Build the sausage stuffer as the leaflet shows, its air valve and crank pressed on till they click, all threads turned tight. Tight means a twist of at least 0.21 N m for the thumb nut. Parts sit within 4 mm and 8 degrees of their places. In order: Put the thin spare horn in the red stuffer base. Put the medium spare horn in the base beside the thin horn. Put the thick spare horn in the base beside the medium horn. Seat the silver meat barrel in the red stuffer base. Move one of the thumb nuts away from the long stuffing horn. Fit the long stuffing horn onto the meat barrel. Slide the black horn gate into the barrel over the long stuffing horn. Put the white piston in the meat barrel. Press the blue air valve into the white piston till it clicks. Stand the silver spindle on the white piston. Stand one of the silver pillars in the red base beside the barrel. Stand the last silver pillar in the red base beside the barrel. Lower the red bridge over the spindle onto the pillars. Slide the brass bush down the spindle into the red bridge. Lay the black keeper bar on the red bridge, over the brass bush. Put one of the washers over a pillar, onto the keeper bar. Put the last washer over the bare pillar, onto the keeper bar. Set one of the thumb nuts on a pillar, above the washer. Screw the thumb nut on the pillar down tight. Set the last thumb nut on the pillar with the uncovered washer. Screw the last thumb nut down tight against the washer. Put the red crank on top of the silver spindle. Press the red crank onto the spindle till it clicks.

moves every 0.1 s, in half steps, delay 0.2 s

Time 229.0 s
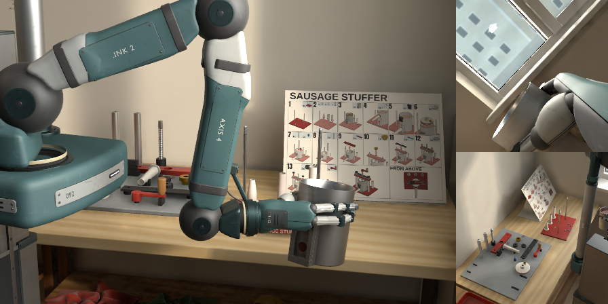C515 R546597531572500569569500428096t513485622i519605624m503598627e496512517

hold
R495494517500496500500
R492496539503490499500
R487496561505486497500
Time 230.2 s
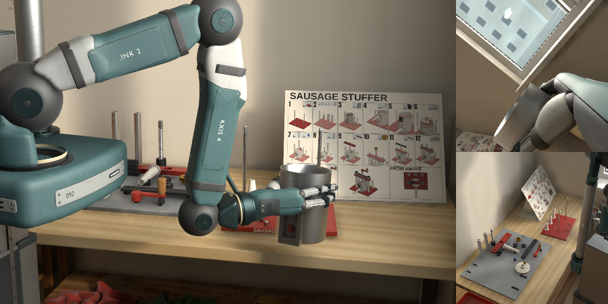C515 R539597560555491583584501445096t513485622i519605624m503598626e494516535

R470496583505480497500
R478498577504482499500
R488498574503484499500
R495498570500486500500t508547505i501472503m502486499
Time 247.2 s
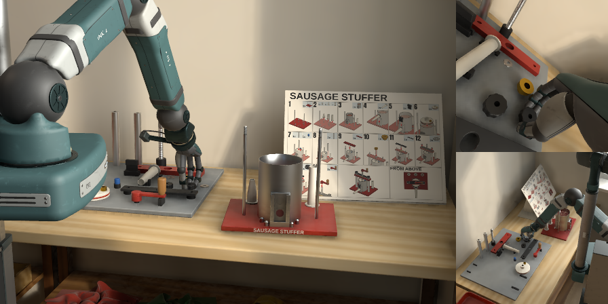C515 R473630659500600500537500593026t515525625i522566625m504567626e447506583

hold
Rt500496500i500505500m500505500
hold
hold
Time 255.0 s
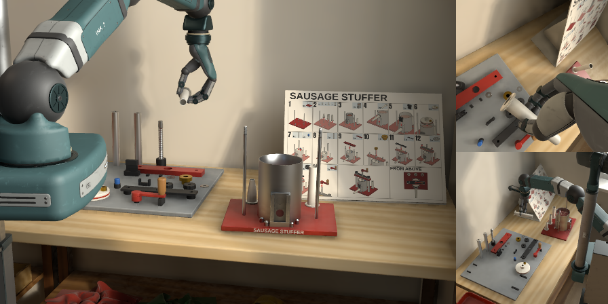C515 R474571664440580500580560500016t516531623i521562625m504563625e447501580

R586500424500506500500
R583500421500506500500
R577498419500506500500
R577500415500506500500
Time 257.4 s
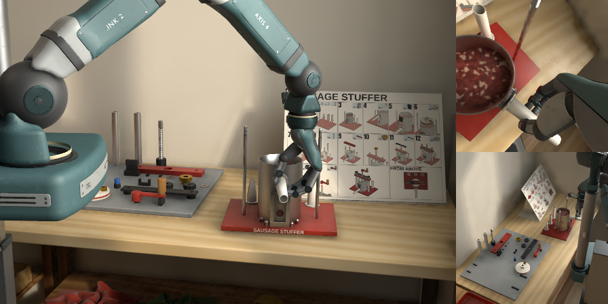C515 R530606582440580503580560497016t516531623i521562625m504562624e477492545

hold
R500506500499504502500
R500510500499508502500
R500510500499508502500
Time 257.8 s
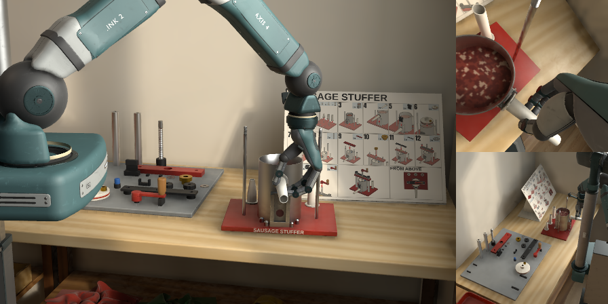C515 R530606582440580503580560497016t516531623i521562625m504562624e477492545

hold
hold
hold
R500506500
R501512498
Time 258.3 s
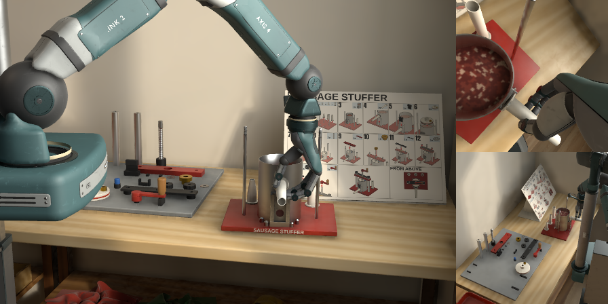C515 R530607583439579505579561493016t516531623i521562625m504562624e478493545

R501516498
R500514500
hold
hold
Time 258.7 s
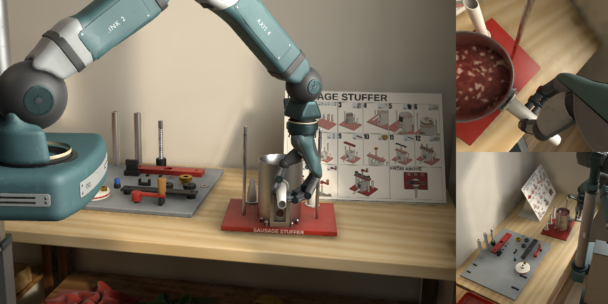C515 R530609582439579505579561493016t516531623i521562625m504562624e478494545

hold
R501520498
R501542498
R500556500
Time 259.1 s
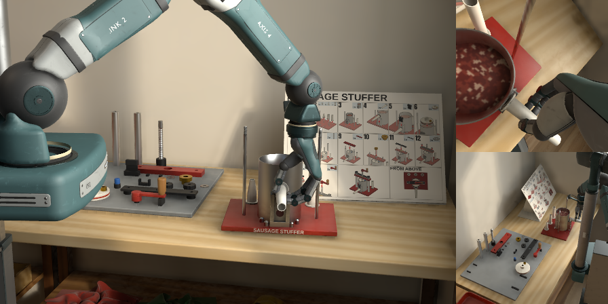C515 R530610583439579505579561493016t516531623i521562625m504562624e479495546

R500556500
R500546500
R500534500
R500518500
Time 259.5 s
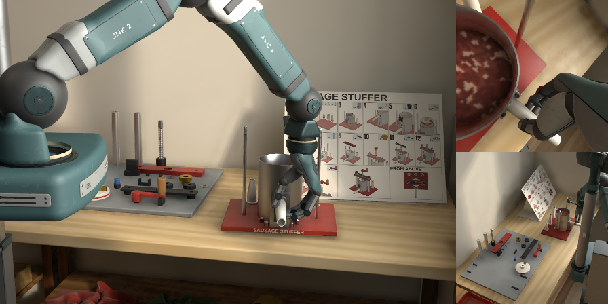C515 R530620583439579504579561493016t516531623i521562625m504562624e482500547

hold
hold
R494500498
R492500500500498500500
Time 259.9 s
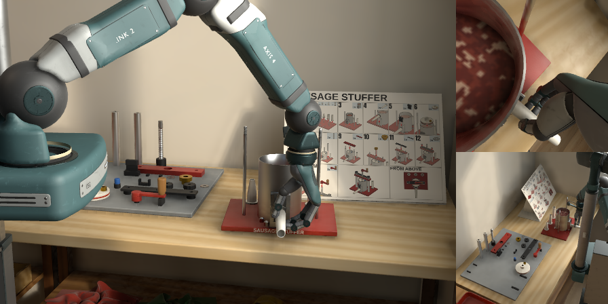C515 R530625583439579505579561493016t516531623i521562625m504562624e484503548

hold
R496500501
hold
hold
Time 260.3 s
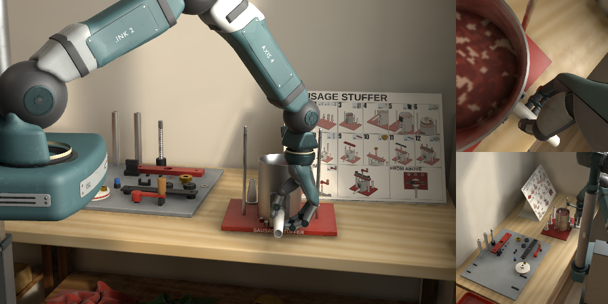C515 R529625583439579504579561494016t516531623i521562625m504562624e483503548

Rt501519494i499487496m500493497
Rt500506498i500495499m500498499
Rt500499500i500501500m500501500
Rt500497500i500503500m500503500
Rt500495500i500505500m500505500
Rt500491500i500509500m500509500
Rt499493501
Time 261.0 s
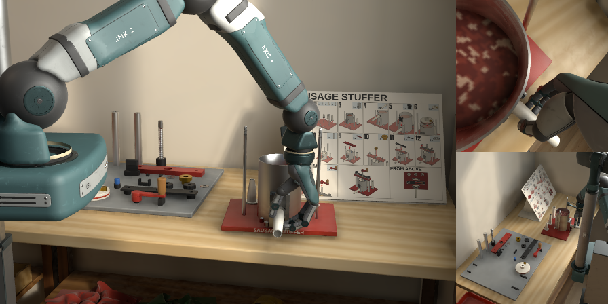C515 R529625583439579504579561494021t516529624i521565625m504565625e483503548

Ri500504500m500504501
hold
hold
R513482498500502500500
R526460498500504500500
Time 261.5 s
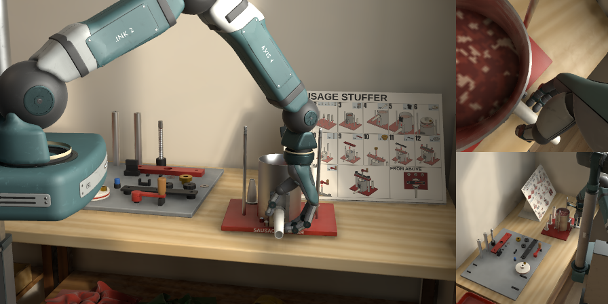C515 R529625583439579504579561494036t515521624i521572625m504572625e483503548

R523434499
R511422499
R503424499
R498436499
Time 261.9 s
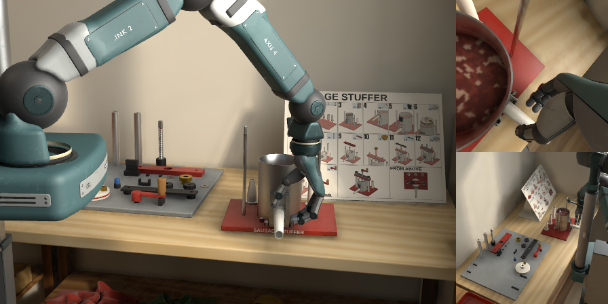C515 R533618582439579505579561492036t515521625i521572625m504572626e482500547

R500464500
R500486500
hold
hold
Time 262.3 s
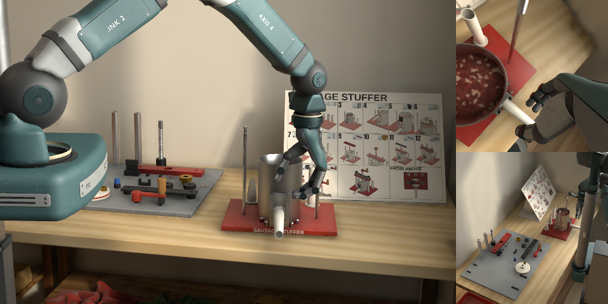C515 R533605582440580505579561492036t515521625i521572625m504572626e478493544

hold
Rt500497500i499505501m500496498
Rt500487501i498516502m501483486
Rt500475500i496527500m502473469
Rt500471498i495527497m502476460
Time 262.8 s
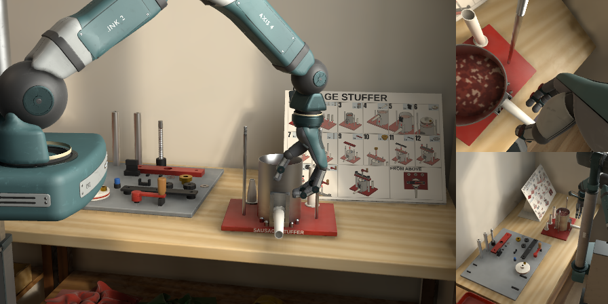C515 R533605582439579505579561492036t515521625i521573625m504571625e478493544

Rt500478497i496518496m502489468
Rm501499481
Rm500500490
hold
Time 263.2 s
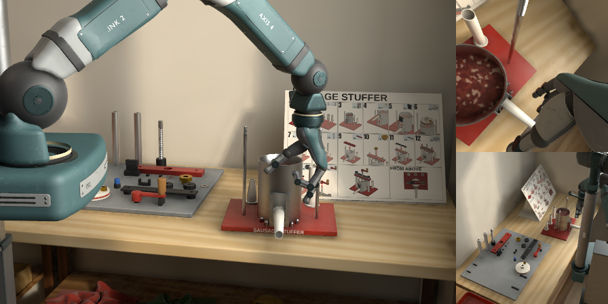C515 R533605582439579505579561492066t515492624i516603624m506543585e478493544

Rm500499497
hold
hold
hold
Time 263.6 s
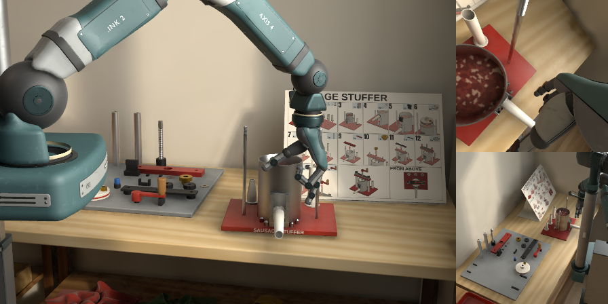C515 R533605582439579505579561492072t515488623i516606623m506543575e478493544

hold
B495500500
B487500500
B477500501
B467500501
B458500501
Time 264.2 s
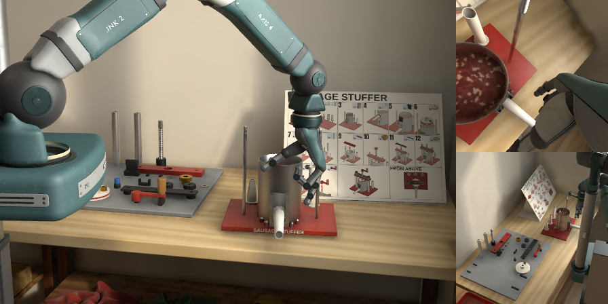C515 R531605582439579505579561492072t515488623i516606623m506543575e476493544

B450500501
B444500501
B437500501
B432500501
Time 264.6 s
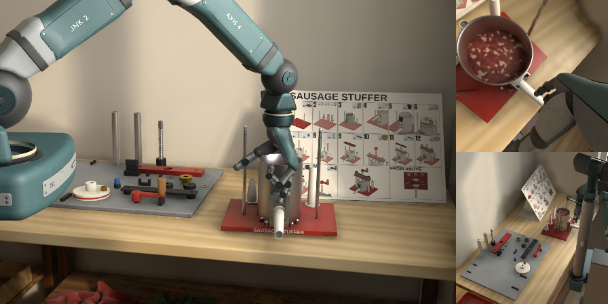C515 R515605583439579505579561493072t515488623i516606623m506543575e460493545

B429500502
B427500502
B426500502
B426500502
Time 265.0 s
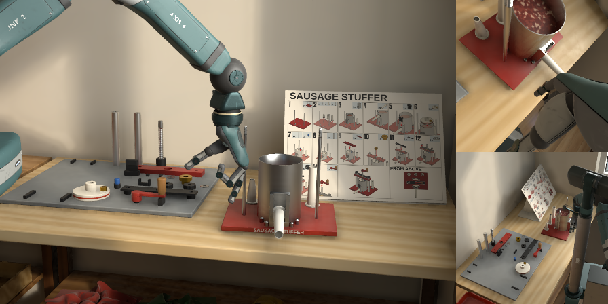C515 R487605584439579505579561493072t515488623i516606623m506543575e433493545

B429500502
B432500501
B437500501
B444500501
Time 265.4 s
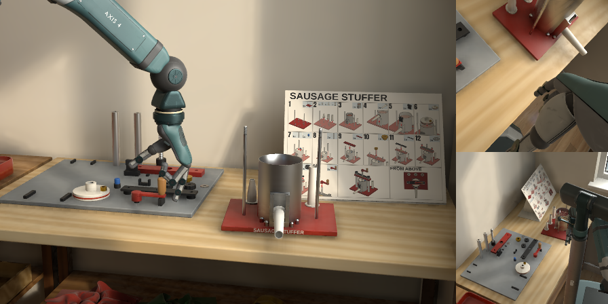C515 R457605584439579504579561493072t515488623i516606623m506543575e403493546

B451500501
B458500501
B467500501
B477500500
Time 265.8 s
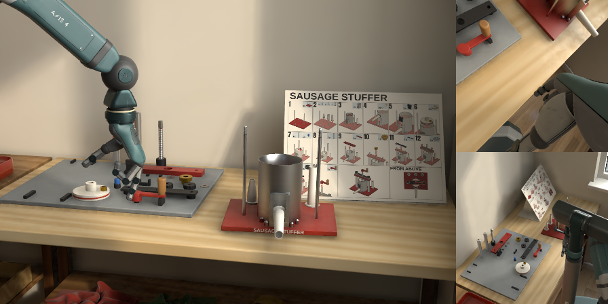C515 R433605585439579504579561494072t515488623i516606623m506543575e379493546

B487500500
B496500503
B500500514
B501500530
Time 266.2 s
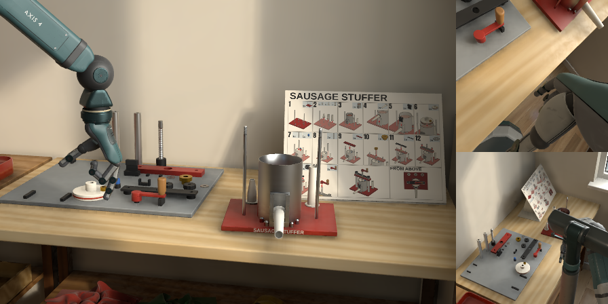C515 R423605585439579504579561494072t515488623i516606623m506543575e369493546

R497500503 B500500547
B500500560
B500500569
R500500500 B500500573
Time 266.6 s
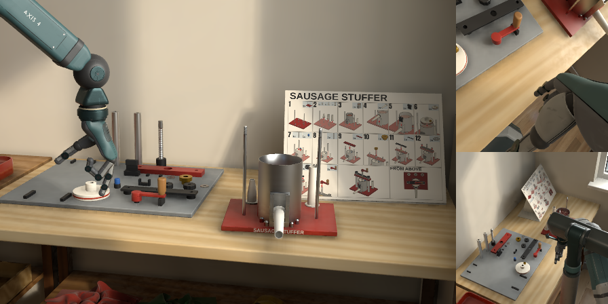C515 R417605594439579500579561499072t515488623i516606623m506543575e366493552

B500500572
B500500565
B500500555
B500500541
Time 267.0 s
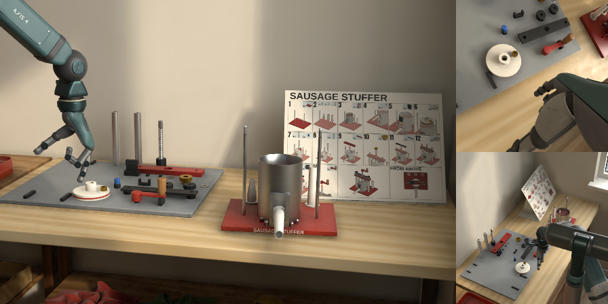C515 R398605617440579488578561515072t515488623i516606623m506543575e357493565

B500500524
hold
R503500497
hold
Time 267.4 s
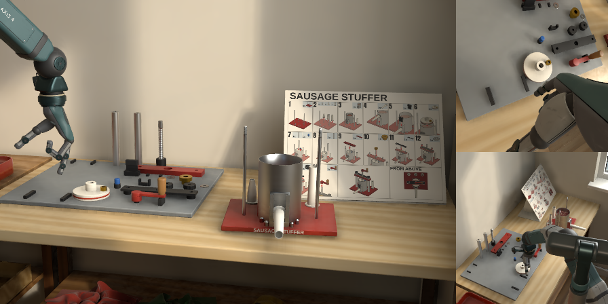C515 R385605629443579480575561525072t515488623i516606623m506543575e350493573

hold
hold
hold
hold
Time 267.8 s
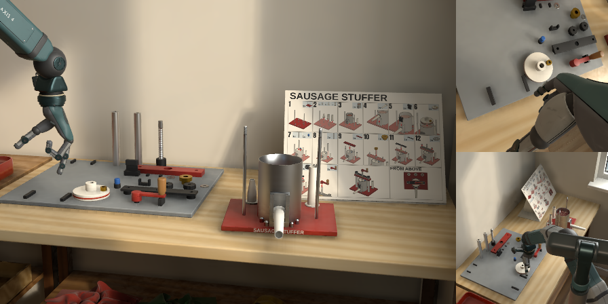C515 R385605629442579480575561525072t515488623i516606623m506543575e350493572

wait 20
R512500516506506495500t500517502i499482502
R525500535511512491500t500518502i499481502
R540500552519516487500t500516501i500483501
R548500563521520486500t500511500i500490500
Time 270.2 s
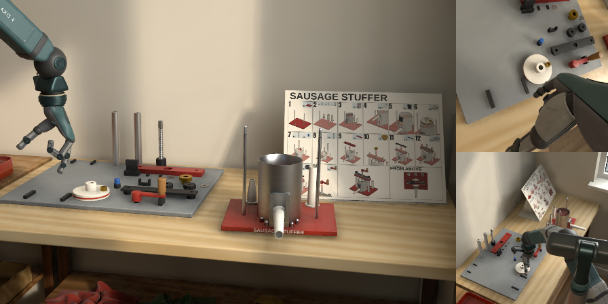C515 R387605631444581484577559524059t515495624i515596625m506543575e350494572

R552500568526522485500t500505500
R553500571528522485500t500503500i500498500
R553502571528522485500t501509500i501493500m500500499
R553502571529522486500t500503500i500499500m500501500
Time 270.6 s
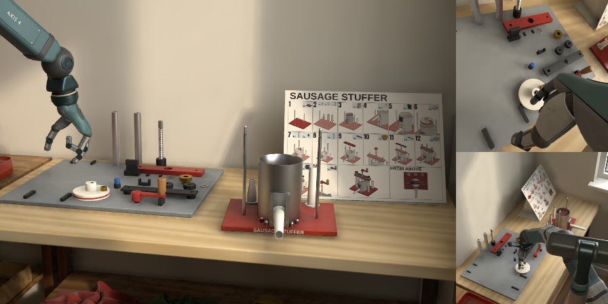C515 R397605645451587504586547521039t515509625i515582625m506543575e352497575

R553502571529522486500t500508500i501491500m500500499
R553502571531522489500t500499500i500502500m500500501
R553504571531522489500
R553504571533520489500t500497500
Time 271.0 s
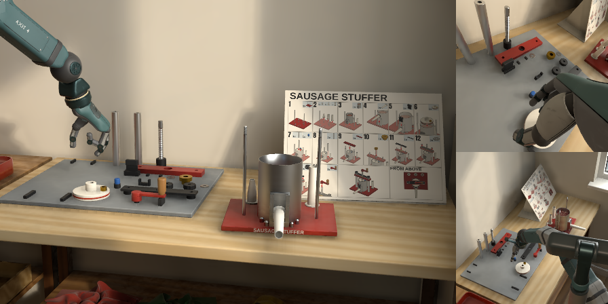C515 R408605660461588527592536516030t515515625i515577625m506544574e355503578

R553504571533520489500
R555504572534520492500
R556504570534518492500m500500499
R555508567536518492500
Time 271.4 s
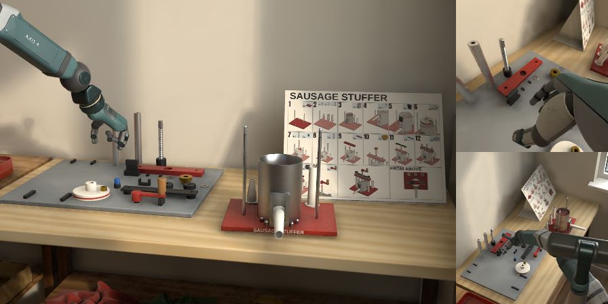C515 R419606676472582550596527509034t515513625i515581625m506543575e358513582

R547520557535518494500
R537536543533516495500
R522546524526512496500
R508546507520508496500
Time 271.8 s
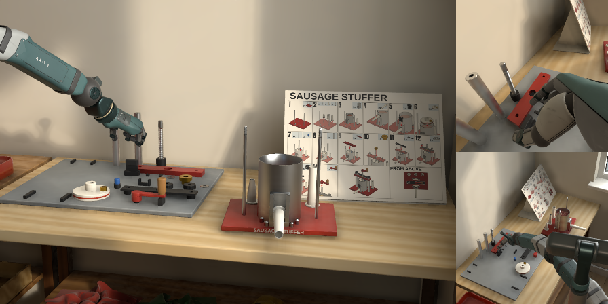C515 R429608689483569570598521503034t515512625i515581625m506543574e360528586

R503528499
R501512498504502499500
hold
hold
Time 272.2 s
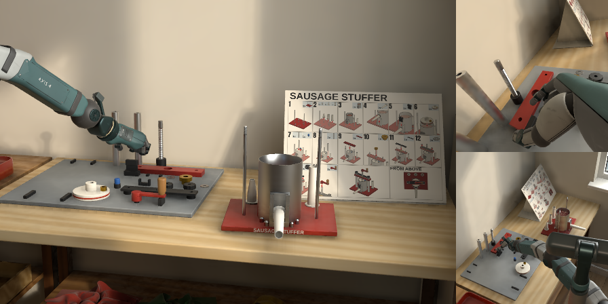C515 R431615692488561578598519501034t515512625i515581625m506543574e361538587

R499520502
R497540503
R497546501
R500534500
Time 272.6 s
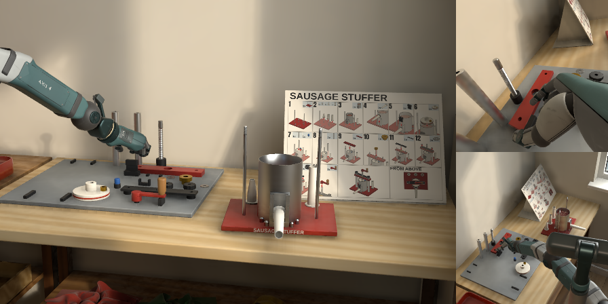C515 R431618692487561578598519501034t515512625i515581625m506543574e361539587

R500518500
R500508500
hold
hold
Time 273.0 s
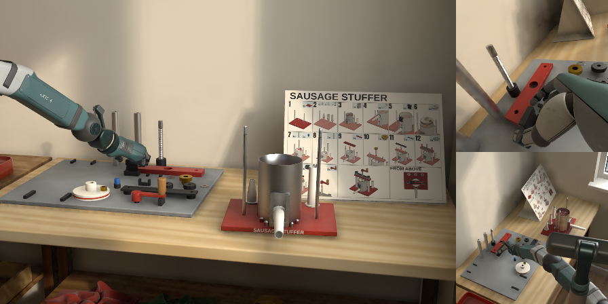C515 R431623692487561579598519501034t515512625i515581625m506543574e362546587

Rt500505500i500495500
hold
Ri500495500
Rt500504500i500495500
Rt500504500i500495500
